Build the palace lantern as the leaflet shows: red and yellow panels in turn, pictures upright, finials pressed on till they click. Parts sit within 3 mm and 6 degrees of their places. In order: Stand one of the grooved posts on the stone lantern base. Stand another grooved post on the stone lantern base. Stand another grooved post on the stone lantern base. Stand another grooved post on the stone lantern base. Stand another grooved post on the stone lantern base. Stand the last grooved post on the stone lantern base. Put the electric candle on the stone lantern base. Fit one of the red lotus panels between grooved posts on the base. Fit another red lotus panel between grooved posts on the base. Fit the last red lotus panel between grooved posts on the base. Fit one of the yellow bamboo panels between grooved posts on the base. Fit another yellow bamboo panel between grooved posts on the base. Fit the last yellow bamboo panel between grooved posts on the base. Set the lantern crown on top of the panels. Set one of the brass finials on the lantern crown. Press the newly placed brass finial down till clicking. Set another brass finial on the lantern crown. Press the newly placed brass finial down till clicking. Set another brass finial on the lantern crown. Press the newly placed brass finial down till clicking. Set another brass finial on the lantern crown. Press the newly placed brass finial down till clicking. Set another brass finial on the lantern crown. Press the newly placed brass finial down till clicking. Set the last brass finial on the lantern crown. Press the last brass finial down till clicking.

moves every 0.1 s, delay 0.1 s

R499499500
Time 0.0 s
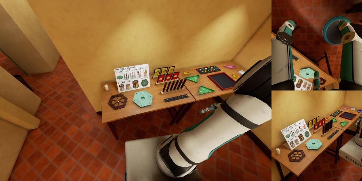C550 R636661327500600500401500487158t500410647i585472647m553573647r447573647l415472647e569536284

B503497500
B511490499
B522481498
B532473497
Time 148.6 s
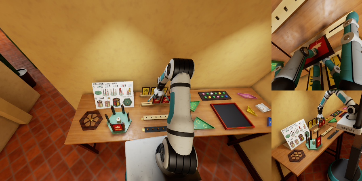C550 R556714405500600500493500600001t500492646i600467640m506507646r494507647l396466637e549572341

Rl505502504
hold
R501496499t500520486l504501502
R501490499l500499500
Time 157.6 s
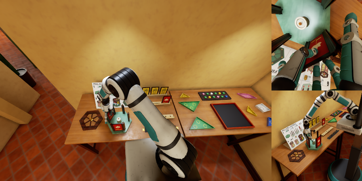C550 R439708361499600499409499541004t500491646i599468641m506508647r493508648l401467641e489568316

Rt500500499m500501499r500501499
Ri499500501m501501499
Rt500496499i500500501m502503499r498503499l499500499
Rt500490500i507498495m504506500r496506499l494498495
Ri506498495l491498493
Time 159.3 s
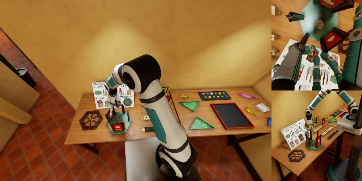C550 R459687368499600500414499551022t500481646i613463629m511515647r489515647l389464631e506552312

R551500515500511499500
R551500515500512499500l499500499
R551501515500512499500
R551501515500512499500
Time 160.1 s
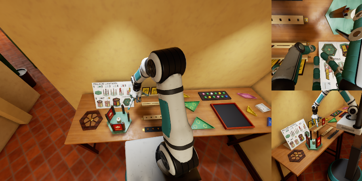C550 R503688382498600500437499578022t500481646i613463629m511515647r489515647l389464631e525549318

R551501515500513499500
R551501515500512499500
R551501515500512499500
R551501515500513499500
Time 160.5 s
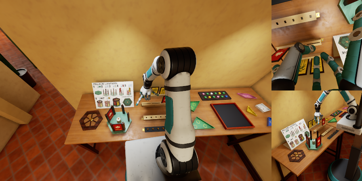C550 R525689389499600500454500589022t500481646i613463629m511515647r489515647l389464631e535550322

R551501514501512500500
R551500515501511500500
R551501515500511499500
R551501515500511499500
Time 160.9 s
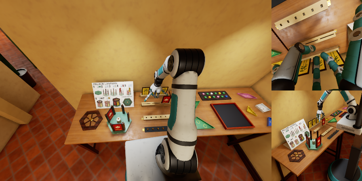C550 R546690396499600500470500596022t500481646i613463629m511515647r489515647l389464631e544553326

R551501515500510499500
R550501515501510499500
R547504514501508499500
R541511511500506500500
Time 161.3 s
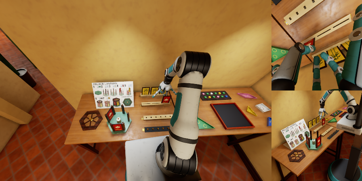C550 R568690403500600500486500599022t500481646i613463629m511515647r489515647l389464631e554558330

R530521508500505500500
R516533504
R506538501
R501534500
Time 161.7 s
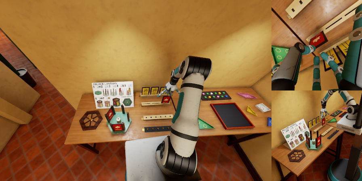C550 R581700407499600499493500600022t500481646i613463629m511515647r489515647l389464631e561567336

R500526499
R499518498
R499511499
hold
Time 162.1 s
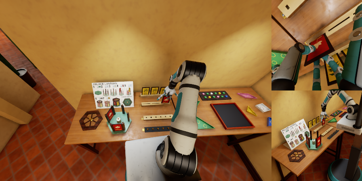C550 R582712407500600500493500600022t500481646i613463629m511515647r489515647l389464631e563575340

R500501499
hold
hold
hold
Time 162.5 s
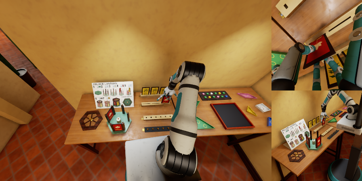C550 R582714407500600500493500600022t500481646i613463629m511515647r489515647l389464631e563576341

hold
R499499499
hold
R499499499
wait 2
Rt500501501m499498500r502498500
Rt500504501m497496500r504496500
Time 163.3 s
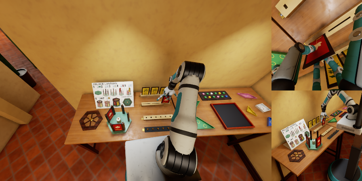C550 R582714407500600500493500600022t500481646i613463629m511515647r489515647l389464631e563576341

Rt500505500m497495500r504495500
Rt500506499m496495499r504495499
Rt500506499m496495499r504495499
Rt500505500m496495500r503495500
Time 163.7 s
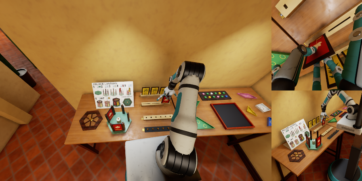C550 R582714407500600500493500600009t500487647i613463629m508510647r493510647l389464631e563576341

Rt500505500r503496500
Rt500501500m495494502r505494502
Rt500504498m496496497r505495498l499499499
Rt500512492i496502504m492490490r508490490l501500501
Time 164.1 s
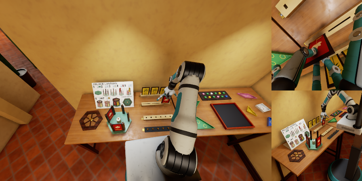C550 R582714407500600500493500600004t500490647i613463629m507508651r493508651l389464631e563576341

Rt500519486i494502505m488485483r512485483l504501504
Rt500521485i494502505m487484484r513484483l507502506
Rt500519487i494502505m487483486r513483485l507502506
Rt500518488i494502505r513483486l506502505
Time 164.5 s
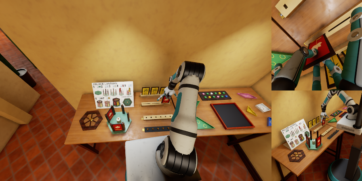C550 R582714407500600500493500600001t500493645i607465634m506507647r494507647l393465635e563576341

Ri494502505l505502504
Ri494502504
Ri494502504l503501502
R500498499
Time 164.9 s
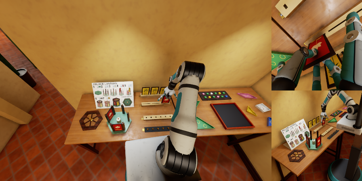C550 R582714407500600500493500600001t500493645i600468640m506507647r494507647l399467639e563576341

R500493499i495502503
R500486499l502501501
R500476499
R500467498i497501502l503501502
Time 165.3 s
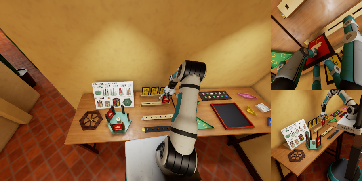C550 R582710407500600500493500600001t500493645i595470643m506507647r494507647l402468641e563574340

R500464498i497501501l503501502
R500466499
R500478499
Ri498500501r513483487
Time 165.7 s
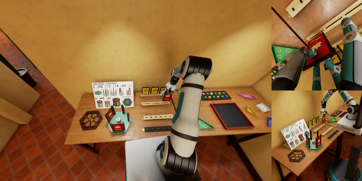C550 R582696408500600500493500600001t500493645i591471644m506507647r494507647l405469643e561566334

hold
hold
R486494494500503500500
R471488488501506499500
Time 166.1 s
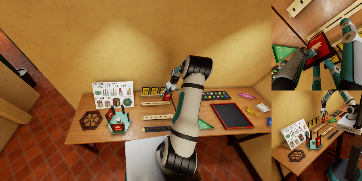C550 R581695407500600500494500600001t500493645i590471645m506507647r494507648l405469643e561565333

R461484483501508499500
R457483481500509500500
R455483481500511500500
R455483482501512500500
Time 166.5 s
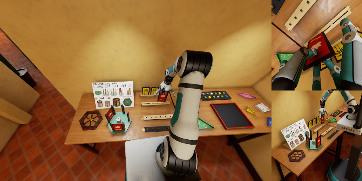C550 R564688400501600501507499600001t500493645i590471645m506507647r494507648l405469643e553556328

R455483481501512500500
R455483481500513500500
R455483481500514500500m486483485r513484486
R456483481500514500500
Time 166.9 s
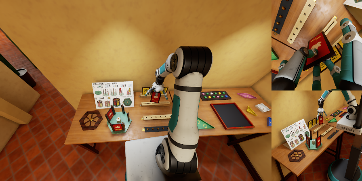C550 R544681392502600502526498597001t500493645i590471645m506507647r494507648l405469643e544548320

R456482481501514501500
R456482481501515501500
R456483481500515500500
R456483481500514500500
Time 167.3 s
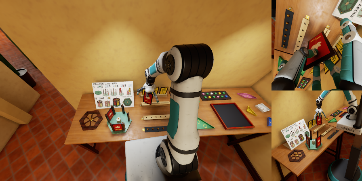C550 R524674384503600503547496588001t500493645i590471645m506507647r494507648l405469643e536542310

R456483481501514501500
R456483481501514501500
R456483481501514501500
R456483481501513501500
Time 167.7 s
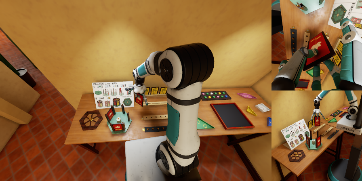C550 R505667376504600504564495576001t500493645i590471645m506507647r494507648l405469643e530538302

R457483481500512501500
R458483482500511501500
R462486484500509500500
R468489486500507500500t500518487r512484487
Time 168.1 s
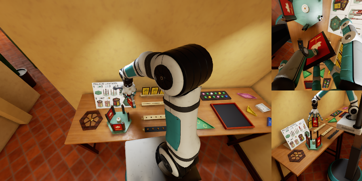C550 R486660369504600504577494564001t500493645i590471645m506507647r494507648l405469643e526537296

R476493489500505501500
R483496492501503501500
R492498495
hold
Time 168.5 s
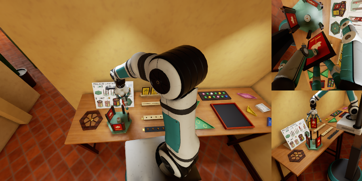C550 R476658365505600505581493559001t500494645i590471645m506507647r494507648l405469643e522537294

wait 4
R502499499
hold
R502499499
Rm485482484r513485487
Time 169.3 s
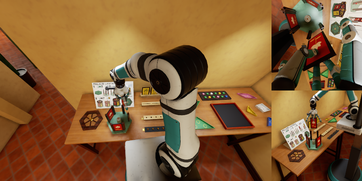C550 R476658364505600505581494559001t500494645i590471645m506507647r494507648l405469643e522537294

hold
R502500499
R503506500
R504512501
R504517500
R503520499
